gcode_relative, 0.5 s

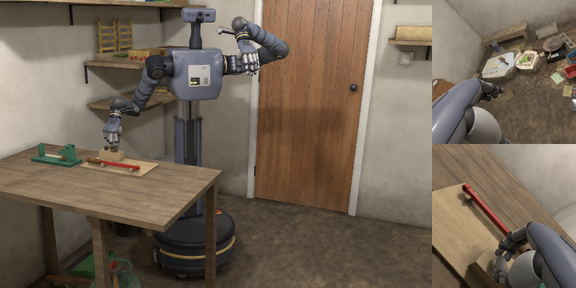R 252 -474 887, 0 0 -100, 90 -43 0, 17, tips 15 29 124, 25 61 125, 5 61 125, -10 40 61, -21 39 55. L 561 69 1280, 0 0 -100, -100 0 0, 96, tips 15 12 123, 21 -106 124, 4 -106 125, -13 -107 122, -28 -104 102. Base. Camera 2286 -678 1522, -90 32 -30, 33 94 2

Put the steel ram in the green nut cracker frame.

T1 G91 G1 X-12.1 Y-47.4 Z67.9 A0.3 B0.2 C-3.2 S2.7
T1 M100 (middle) -0.4 -0.9 -0.4
T1 M100 (ring) 0.2 1.1 -2.8
T1 M100 (little) -0.4 0.0 -1.0
